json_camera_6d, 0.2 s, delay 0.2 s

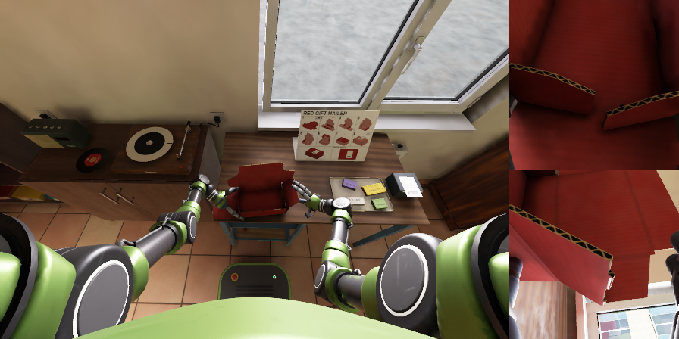R 177 106 903, -88 -45 19, 6 -49 -87, 126, tips 0 -76 145, 12 74 147, -12 74 147. L -70 171 981, 83 19 53, 13 85 -51, 126, tips 0 88 138, 12 -80 142, -12 -78 145. Base. Head 0 58. Camera 946, 0 -53 -85
{"right": {"position": [0.177, 0.106, 0.903], "rotation": [-0.479, 0.749, -0.458, 0.065, -0.490, -0.869], "gripper": 0.126, "thumb": [0.000, -0.076, 0.145], "index": [0.012, 0.074, 0.147], "middle": [-0.012, 0.074, 0.147]}, "left": {"position": [-0.070, 0.171, 0.981], "rotation": [0.543, -0.490, -0.681, 0.130, 0.851, -0.508], "gripper": 0.126, "thumb": [0.000, 0.088, 0.138], "index": [0.012, -0.080, 0.142], "middle": [-0.012, -0.078, 0.145]}, "base": [0.000, 0.000, 0.000], "head": [0.000, 1.011]}

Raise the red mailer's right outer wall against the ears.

{"right": {"position": [0.174, 0.099, 0.908], "rotation": [-0.490, 0.683, -0.541, 0.044, -0.601, -0.798], "gripper": 0.126, "thumb": [0.000, -0.075, 0.146], "index": [0.012, 0.073, 0.147], "middle": [-0.012, 0.074, 0.147]}, "left": {"position": [-0.068, 0.172, 0.982], "rotation": [0.542, -0.493, -0.681, 0.128, 0.849, -0.512], "gripper": 0.126, "thumb": [0.000, 0.077, 0.144], "index": [0.012, -0.074, 0.144], "middle": [-0.012, -0.060, 0.151]}, "base": [0.000, 0.000, 0.000], "head": [-0.001, 1.011]}
